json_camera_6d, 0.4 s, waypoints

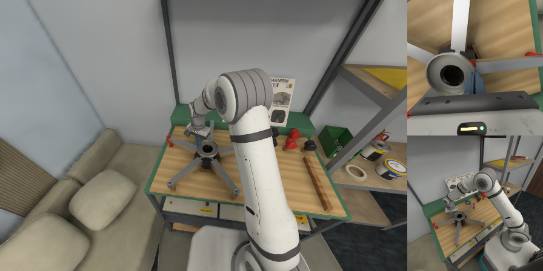R -27 42 818, 0 71 70, -88 -33 33, 2. Base. Camera 737, 0 -71 -70
{"arm": {"position": [-0.027, 0.042, 0.818], "rotation": [-0.467, 0.619, -0.632, -0.884, -0.329, 0.331], "gripper": 0.002}, "base": [0.000, 0.000, 0.000]}

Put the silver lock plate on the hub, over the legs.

{"arm": {"position": [-0.025, 0.049, 0.827], "rotation": [-0.467, 0.619, -0.632, -0.884, -0.315, 0.345], "gripper": 0.000}, "base": [0.000, 0.000, 0.000]}
